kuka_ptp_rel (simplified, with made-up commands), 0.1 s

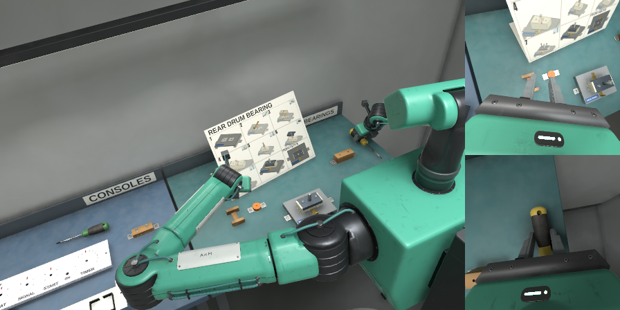R joints 62 54 -78 94 -128 60 47, 683 -350 19, 46 -2 -89, 0 -100 2, 33. L joints 78 75 -87 129 -116 54 34, 529 285 165, 51 -29 -81, -46 -89 2, 27. Torso joints 680. Base. Camera -304 523 1074, 73 -21 -66, -37 -92 -12

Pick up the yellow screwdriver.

R: PTP_REL {A1 0.40, A2 0.87, A3 0.62, A4 1.93, A5 1.14, A6 -0.03, A7 -0.87}
R: GRIP(0.1)
L: PTP_REL {A1 1.36, A2 -1.61, A3 1.11, A4 -0.78, A5 4.54, A6 2.45, A7 0.37}
L: GRIP(54.9)
